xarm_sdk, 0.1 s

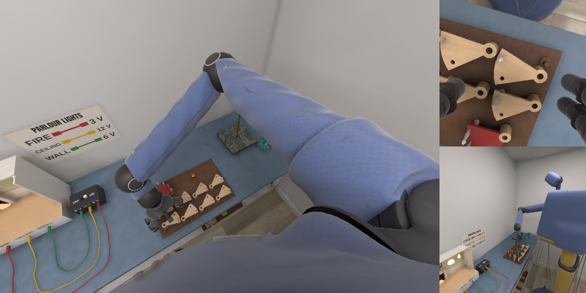R 383 158 109, 1 -2 -100, -47 88 -2, 112, tips 0 -68 177, 15 67 178, -15 67 178. Base. Head -14 54. Camera 128 -19 934, 56 -14 -81, -25 -97 0
arm.set_servo_cartesian([382.8, 157.9, 108.9, -178.9, -0.2, -152.2])
arm.set_gripper_position(628)
arm.move_thumb(0.0, -68.3, 176.9)
arm.move_index(15.2, 66.6, 178.5)
arm.move_middle(-15.2, 66.8, 178.0)
base.move(0.0, 0.0, 0.0)
head.move(-14.4, 54.3)

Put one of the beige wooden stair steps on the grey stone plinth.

arm.set_servo_cartesian([379.9, 162.3, 109.1, -179.0, -0.3, -154.7])
arm.set_gripper_position(633)
arm.move_thumb(0.0, -68.8, 176.8)
arm.move_index(15.2, 67.1, 178.4)
arm.move_middle(-15.2, 67.3, 178.0)
